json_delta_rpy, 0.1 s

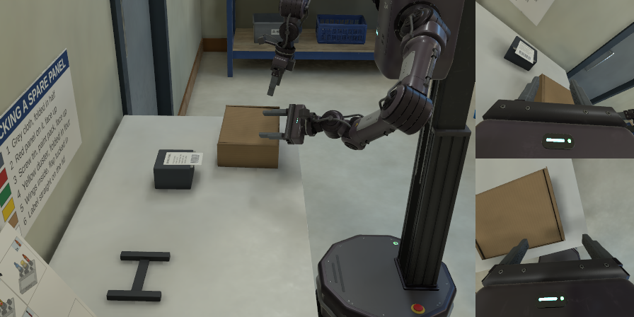R 450 -155 968, 24 2 -97, -22 -97 -7, 110. L 484 165 980, 93 -32 -17, -15 -76 63, 62. Base. Camera 514 1660 1714, 3 -87 -50, -100 -3 0

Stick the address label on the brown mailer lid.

{"right": {"position": {"x": -1.8, "y": -18.1, "z": 3.0}, "rotation": {"roll": 0.7, "pitch": -1.0, "yaw": -1.6}}, "left": {"position": {"x": 9.2, "y": 3.5, "z": 1.0}, "rotation": {"roll": -3.8, "pitch": 4.1, "yaw": 3.8}, "grip": 0.59}}
